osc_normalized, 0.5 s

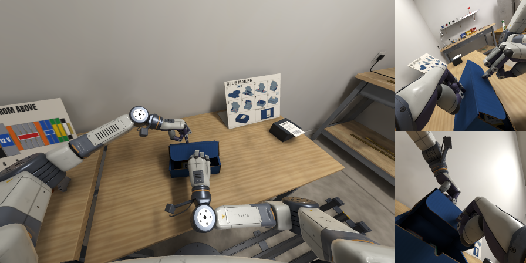R 445 7 152, 88 -2 -48, 48 12 87, 0, tips 21 44 81, 16 54 126, 6 44 74, -10 40 66, -22 39 60. L 523 47 163, -14 -44 -89, -27 88 -39, 0, tips 21 -44 80, 18 -46 124, 6 -44 74, -10 -40 66, -22 -39 60. Base. Head 0 45. Camera 131 0 616, 71 0 -71, 0 -100 0

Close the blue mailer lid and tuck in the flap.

[-0.347, -0.040, 0.145, 0.024, -0.086, 0.035, 1.00, 0.000, 0.000, 0.000, 0.007, -0.049, 0.000, 0.000, 0.000, 0.000, 0.000, 0.000, 0.000, 0.000, 0.000, 0.000, -0.057, -0.005, -0.027, 0.002, -0.004, 0.027, 1.00, 0.000, 0.000, 0.000, -0.006, -0.023, 0.005, 0.000, 0.000, 0.000, 0.000, 0.000, 0.000, 0.000, 0.000, 0.000, 0.000, 0.000, 0.000, 0.000, 0.000]
